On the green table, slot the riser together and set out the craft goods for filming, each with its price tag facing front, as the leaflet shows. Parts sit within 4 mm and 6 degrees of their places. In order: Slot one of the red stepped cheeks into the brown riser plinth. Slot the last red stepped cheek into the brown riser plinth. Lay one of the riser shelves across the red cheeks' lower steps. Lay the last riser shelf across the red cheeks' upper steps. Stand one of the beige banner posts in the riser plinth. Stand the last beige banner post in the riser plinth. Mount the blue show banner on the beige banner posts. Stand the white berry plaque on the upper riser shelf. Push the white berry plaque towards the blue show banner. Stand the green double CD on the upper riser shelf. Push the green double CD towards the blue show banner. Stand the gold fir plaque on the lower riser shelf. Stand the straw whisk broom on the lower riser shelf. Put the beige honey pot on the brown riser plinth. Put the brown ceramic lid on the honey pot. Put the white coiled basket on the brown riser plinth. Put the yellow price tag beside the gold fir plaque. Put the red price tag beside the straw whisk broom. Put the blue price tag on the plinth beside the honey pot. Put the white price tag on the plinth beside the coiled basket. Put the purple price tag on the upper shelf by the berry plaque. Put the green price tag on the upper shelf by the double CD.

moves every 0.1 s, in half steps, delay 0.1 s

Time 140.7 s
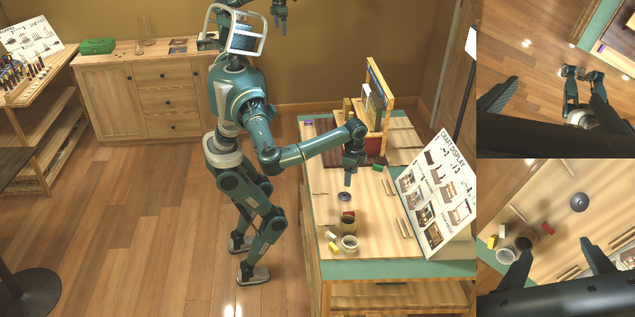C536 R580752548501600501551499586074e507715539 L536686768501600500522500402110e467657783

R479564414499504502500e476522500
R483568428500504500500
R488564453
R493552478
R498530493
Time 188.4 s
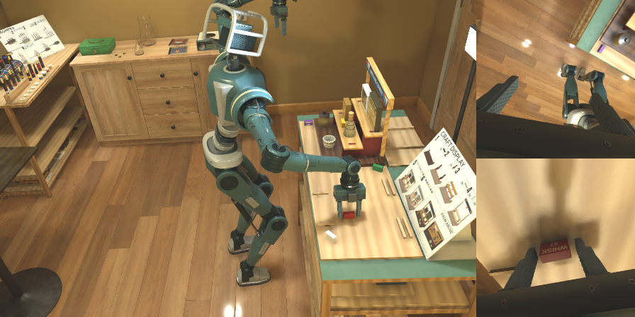C536 R581792544502598479600499503058e511712540 L536686768501600500522500402110e467657783

R500500500500500500480
hold
hold
hold
R500498500500500500494
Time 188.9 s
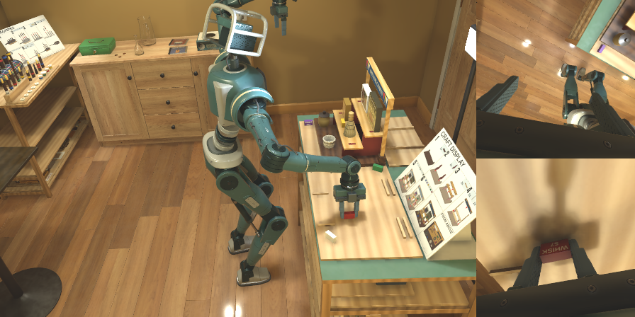C536 R581792544502598479600499503041e511712540 L536686768501600500522500402110e467657783

hold
R500500500
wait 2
R500478506500496500500
R504456517500490500500
R510434543500480500500
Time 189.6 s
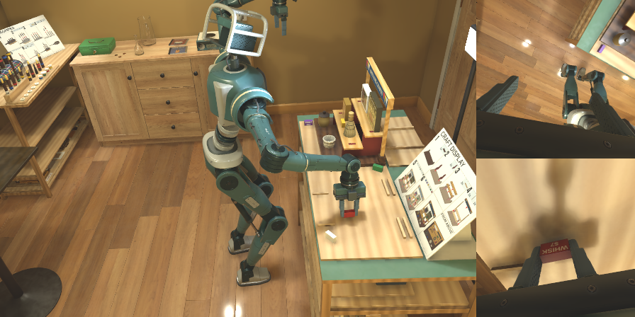C536 R581789545502598479600499505041e510712539 L536686768501600500522500402110e467657783

R515422571502470501500
R519420592500464500500
R521424605500460500500
R522432613500456500500
R523440615500452500500
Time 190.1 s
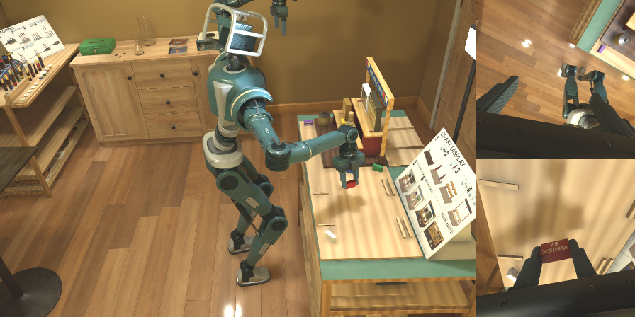C536 R585769568509598481593499536041e513711540 L536686768501600500522500402110e467657783

R523448617500450500500
R524456620502450501500
R522466622502450501500e581482538 Le500500500
R524474623500448500500e583480545
R524484626500446500500e584480553
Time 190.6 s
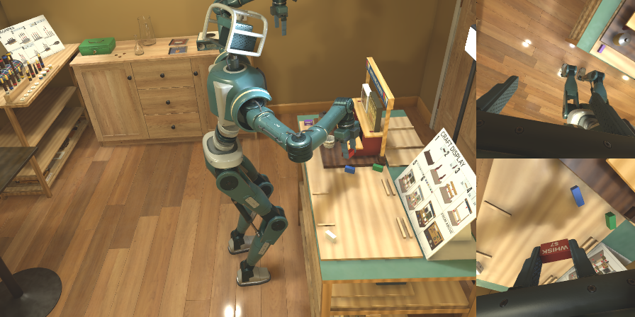C536 R591757600516598487567499574041e533709547 L536686768501600500522500402110e467657783

R522498624500444500500
R524510623501444498500
R525522616501446498500
R520534596500452500500
R516544574500460500500
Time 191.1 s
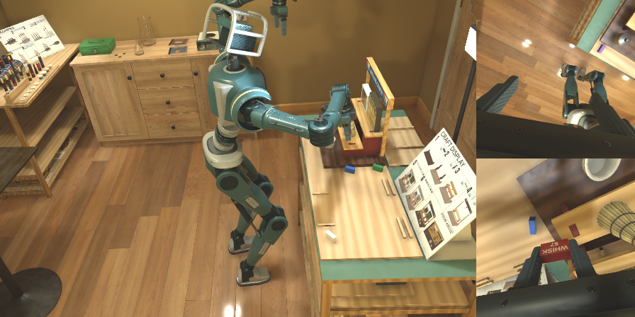C536 R597759633521598496522500597041e554706564 L536686768501600500522500402110e467657783

R509544545501472498500
R504538520501484498500
R502522504
R500508500
hold
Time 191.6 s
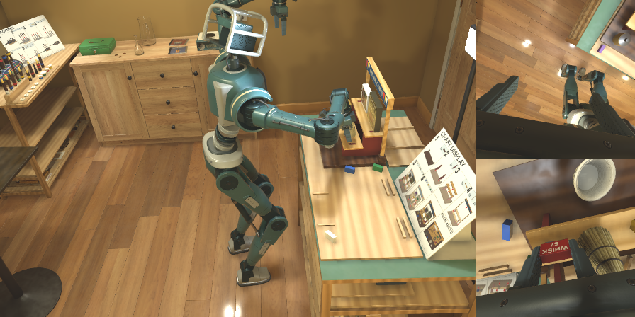C536 R598768641522598500504499600041e560710571 L536686768501600500522500402110e467657783

hold
R500510500502500501500
R500520500
R500520497
R498516499499500502511
R500508500
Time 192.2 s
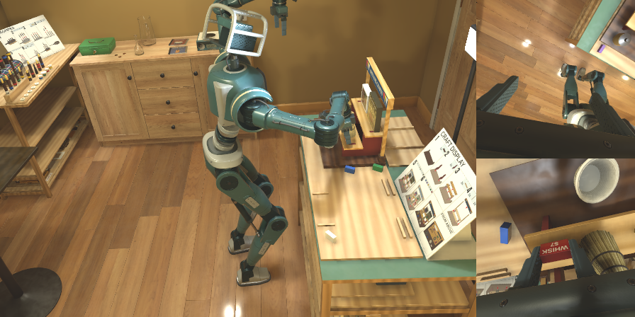C536 R598771641521598500504499600041e559712570 L536686768501600500522500402110e467657783

R502502501500500500500
hold
hold
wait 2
R496480499
R492460501500502500500
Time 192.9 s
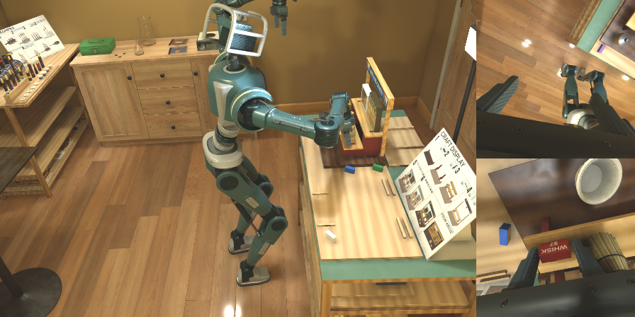C536 R598772641521598500504499600052e560712571 L536686768501600500522500402110e467657783

R490452499503510500500
R490454497507522501500
R489454488511538502500e486478483
R488456477515552505500
R490466468517560504500
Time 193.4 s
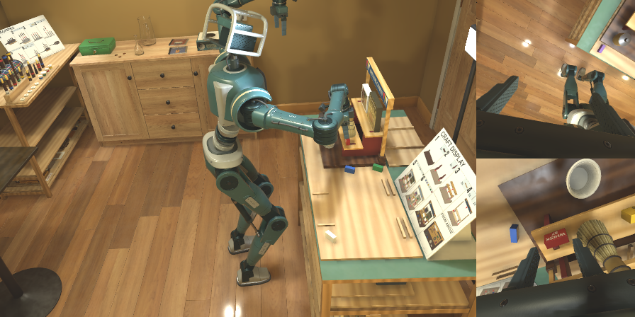C536 R596760640520598502520494598052e558707568 L536686768501600500522500402110e467657783

R491478464519562506500
R493490462518562507500
R494496461518562507500
R495506459515562507500
R497512458515564507500
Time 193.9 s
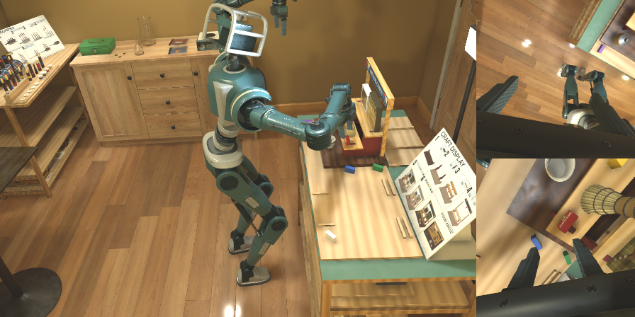C536 R594754631517598507570483569052e550707559 L536686768501600500522500402110e467657783

R498518459516564509500
R498522459516562509500
R501530459515562510500
R501536462514562512500
R503544466514562512500
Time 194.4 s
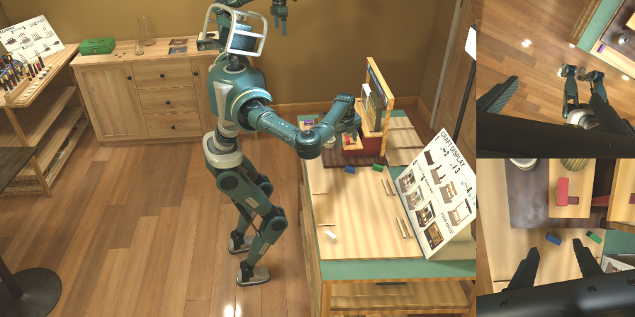C536 R593760619514598512598484515052e540711552 L536686768501600500522500402110e467657783

R503550471514560512500e479504485
R505558478512558510500
R507562485511554509500
R505560494508540509500
R504548501505526507500
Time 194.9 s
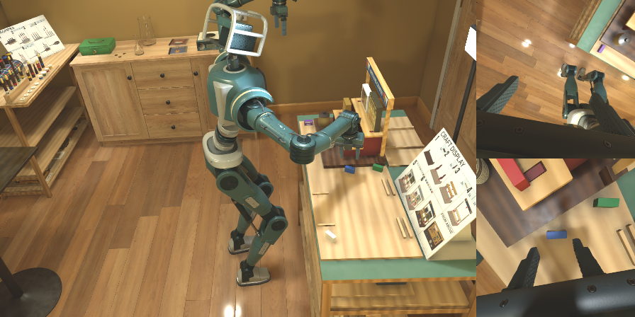C536 R595774612512598517591496460052e535713549 L536686768501600500522500402110e467657783

R503526505503512503500
hold
R500500500
hold
R500502500
R502520504
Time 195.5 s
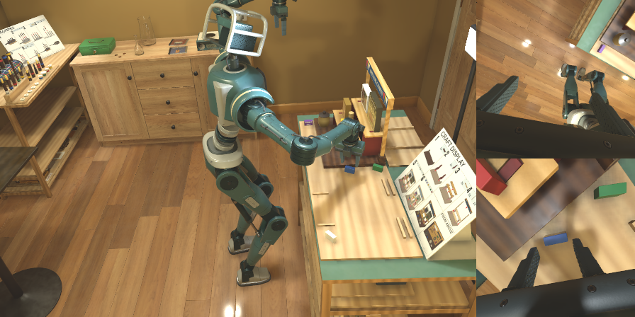C536 R596781612511598519586500449052e536715549 L536686768501600500522500402110e467657783

R505540507
R506544508
R505538507
R503528505
R502522504
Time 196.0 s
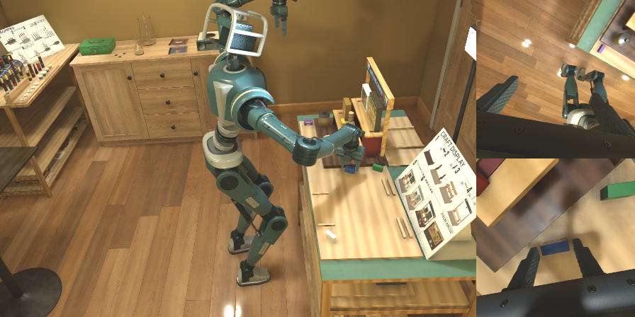C536 R597789614511598519586500449052e539717551 L536686768501600500522500402110e467657783

hold
R500504500
hold
R500500500500500500486
hold
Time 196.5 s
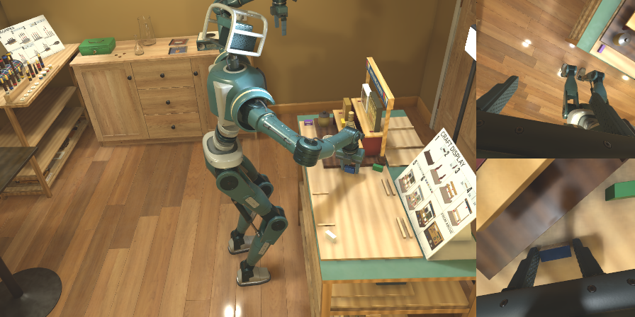C536 R597792615511598519586500449051e540718552 L536686768501600500522500402110e467657783

hold
R500500500500500500494
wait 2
R497476500500498500500
R492448503500492500500
R479422516500478500500
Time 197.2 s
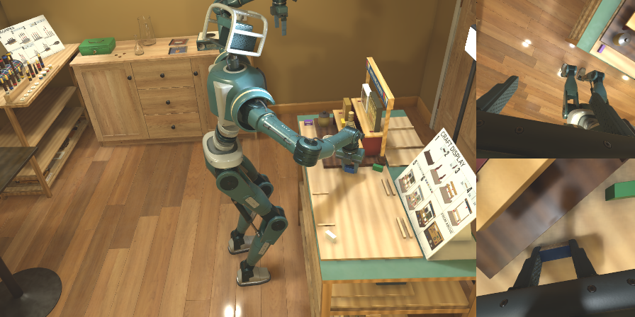C536 R597791615511598519586500450041e540718552 L536686768501600500522500402110e467657783

R464410533500462500500
R457410550500448500500
R455420562500442500500e525476514
R460438571499438502500
R466452579499434502500
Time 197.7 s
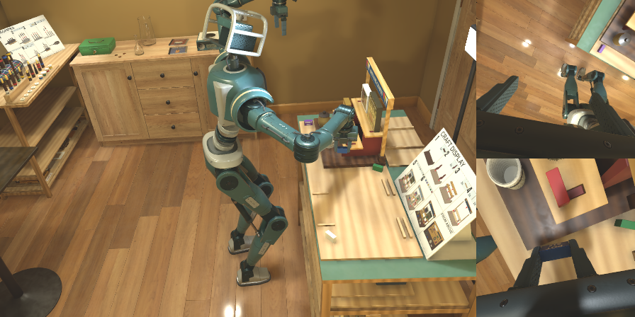C536 R587768624504598521599499484041e540712552 L536686768501600500522500402110e467657783

R473466584500434500500
R477476585500434500500
R481486587502434501500
R487496589502434501500
R491506590500434500500
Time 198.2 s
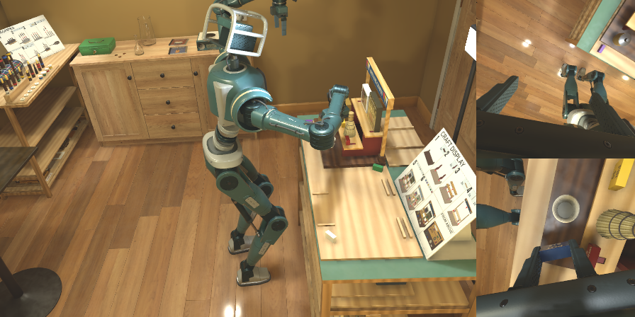C536 R580759647491598519589499545041e556710566 L536686768501600500522500402110e467657783

R493516591500434500500e556500595
R494526593500434500500
R499536591501436498500
R501550588501438498500
R502560584500442500500
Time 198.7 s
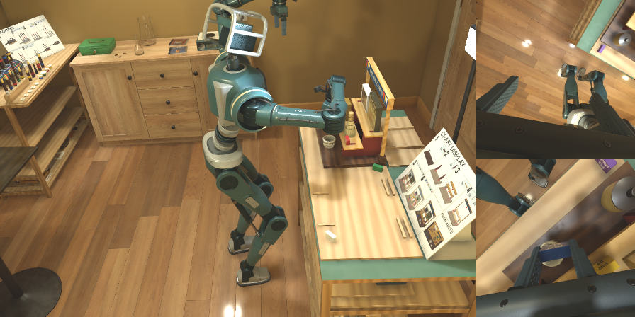C536 R577765672482598510546500589041e570712592 L536686768501600500522500402110e467657783

R504564569500450500500
R504562551501460498500
R502554528501474498500
R501542511501488498500
R500522503
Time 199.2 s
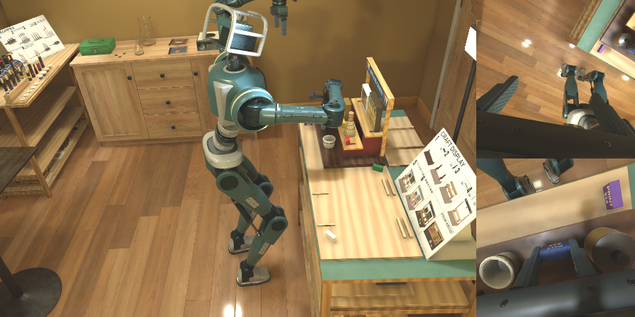C536 R578781688479598501506500600041e573720613 L536686768501600500522500402110e467657783

R500508500500498500500
hold
hold
R500508500502502501500
R502518501
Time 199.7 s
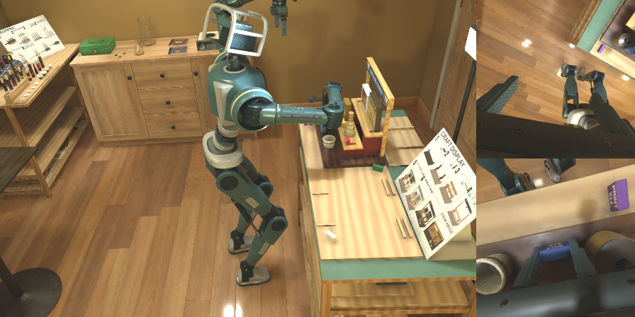C536 R578784689480598501504500600041e573722614 L536686768501600500522500402110e467657783

R502522501
R499516502500500500510
R498508499500500500507
R500502500
R500502500
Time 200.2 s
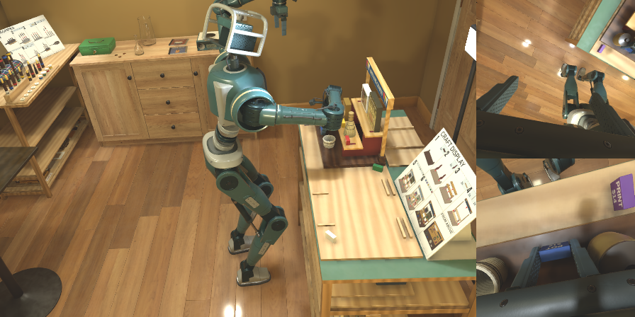C536 R578788689479598502505499600048e573724614 L536686768501600500522500402110e467657783

hold
hold
hold
R506478500
R510456498
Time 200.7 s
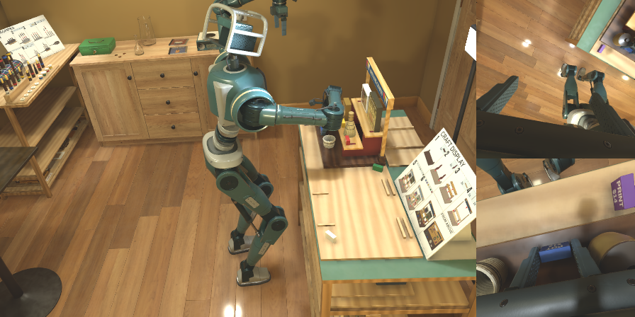C536 R578788689479598502505499600048e573724614 L536686768501600500522500402110e467657783

R509446487497510500500
R506446471496522499500
R504442440491534498500
R499438412490542497500
R493444394490546497500e481460397
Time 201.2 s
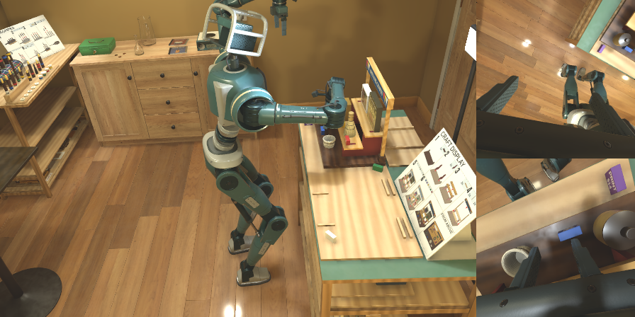C536 R580773679481598501524503597048e573717607 L536686768501600500522500402110e467657783

R488452387491548498510e470466390
R485460382491548498500e459474388 Le499500502
R485468379491548498500e448478392
R484474381491548498500
R482478379491548498500
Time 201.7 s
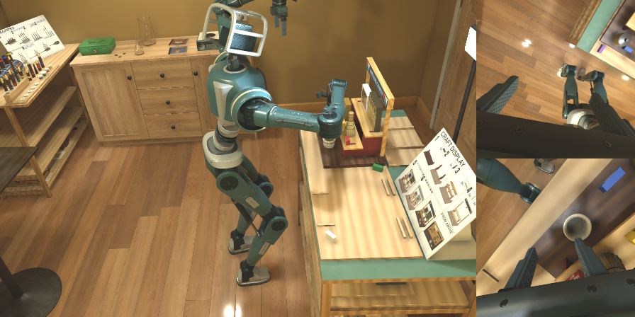C536 R577761648485599502563508577058e564708578 L536686768501600500522500402110e467657783

R482482377491548498500
R482486377491548498500
R481490378493548496500
R481494378493548496500
R481498378493548496500
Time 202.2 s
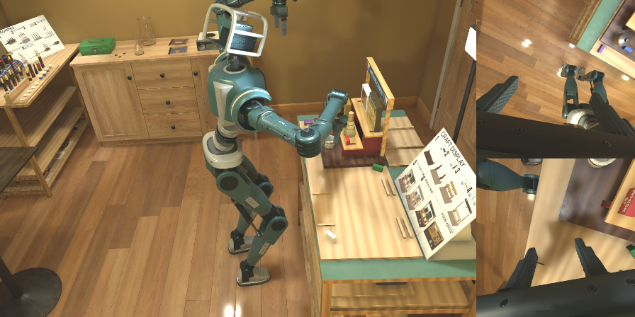C536 R572757615489599502591510541058e541708552 L536686768501600500522500402110e467657783

R479502377493548496500
R479504377494548498500
R481506378494546498500
R482510379495546496500
R481514381495546496500e410510491
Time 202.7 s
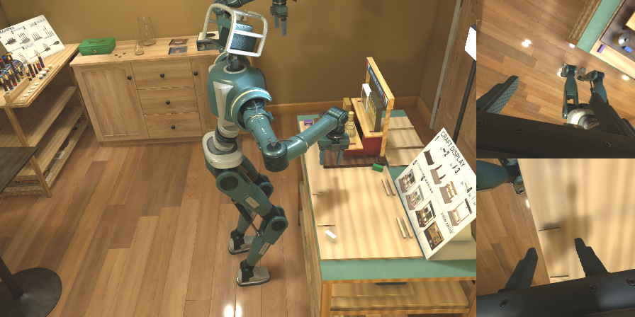C536 R568758582492600501600508497058e512711540 L536686768501600500522500402110e467657783

R481518378495548496500e419512496
R481520378495548496500e431510501
R481526378495548496500e442504503
R482532382497548497500e452502504
R481538384498548496500e465502504
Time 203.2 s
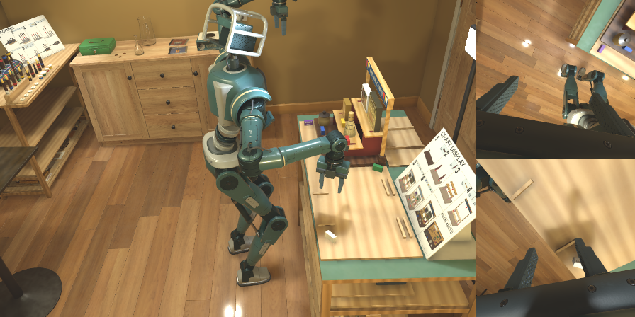C536 R562764548496600501588503453058e491713538 L536686768501600500522500402110e467657783

R483542388498546496500e476504503
R486550396497544495500e487506502
R489556412498542496500e500504500
R495552441497534497500e506502500
R498544469497522497500e506506500
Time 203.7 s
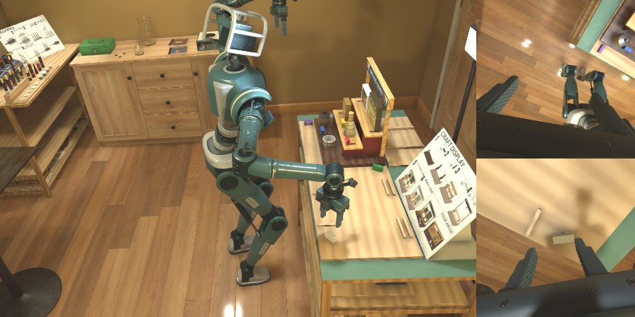C536 R558777521500600501562501421058e485714539 L536686768501600500522500402110e467657783

R502526489498510499500e503502500
hold
hold
hold
hold
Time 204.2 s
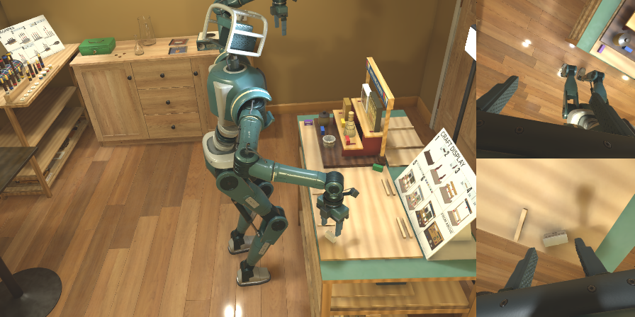C536 R559781518501600500556499417058e486715539 L536686768501600500522500402110e467657783

hold
R502520501
R502540501501500498500
R502544501
R500536500
R500528500
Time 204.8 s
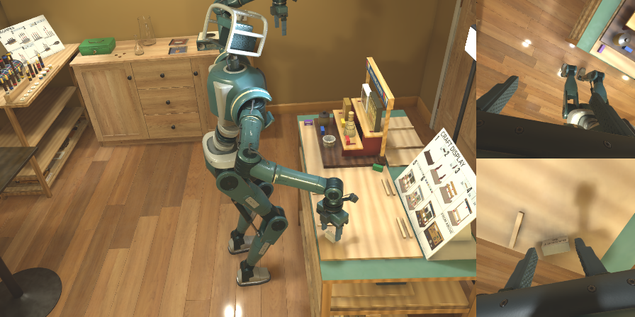C536 R559789519501600500556500417058e487715539 L536686768501600500522500402110e467657783

R500520500
R500512500
hold
hold
R500498500500500500480
hold
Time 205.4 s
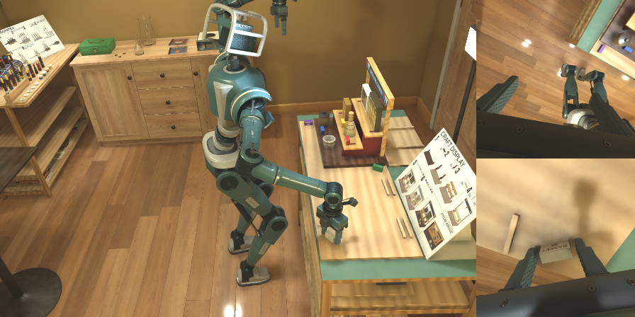C536 R559792518501600500556499417058e489715539 L536686768501600500522500402110e467657783

hold
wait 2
R500500500500500500494
hold
hold
R500482503500494500500
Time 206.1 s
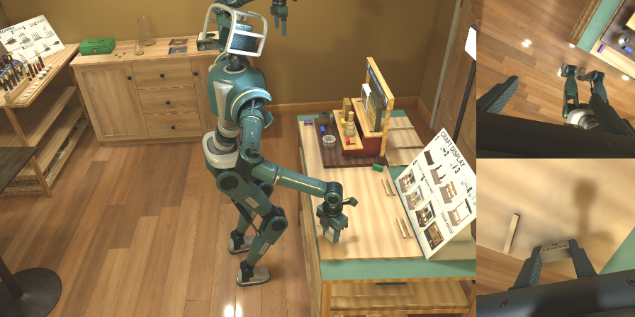C536 R559792518501600500556499417041e489715539 L536686768501600500522500402110e467657783

R502462510500488500500
R505448531500474500500e482502503
R508440552500460500500e482504503
R511440573500450500500e492498501
R512446587499446502500e497498500
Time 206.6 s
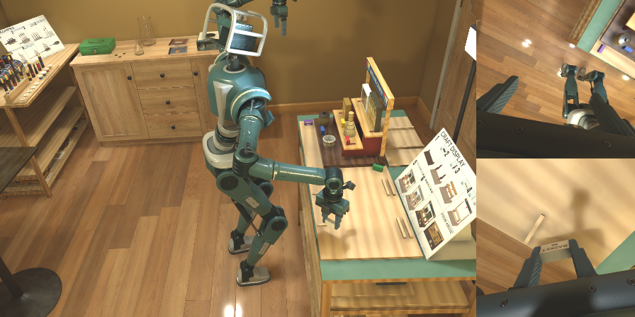C536 R560780527502600500574499432041e485715539 L536686768501600500522500402110e467657783

R512454597499444502500e506502500
R514460601502444501500
R512468603502444501500
R514474604502446501500
R514478604503446500500
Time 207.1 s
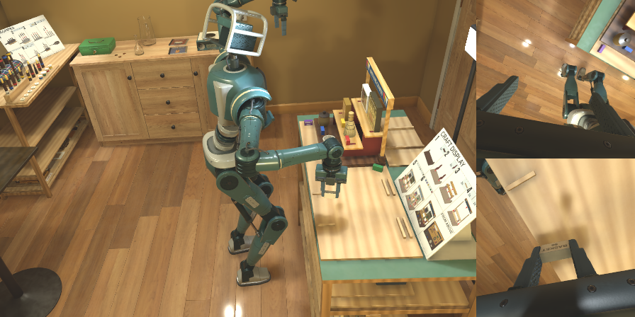C536 R563769554501600500598499479041e488714539 L536686768501600500522500402110e467657783

R512482605503444500500e547502498
R512486605500444500500
R514490607500444500500
R514494607502444501500
R515498605502444501500
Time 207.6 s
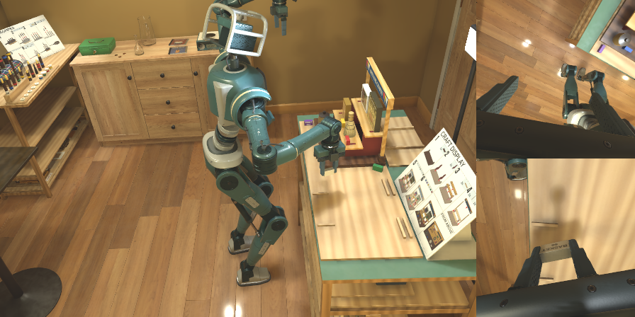C536 R567765582500600500595500531041e502713538 L536686768501600500522500402110e467657783

R515502605500446500500
R515506605501444498500
R515510605501444498500
R517514604502446501500
R519520603502444501500e602492556 Le500500500
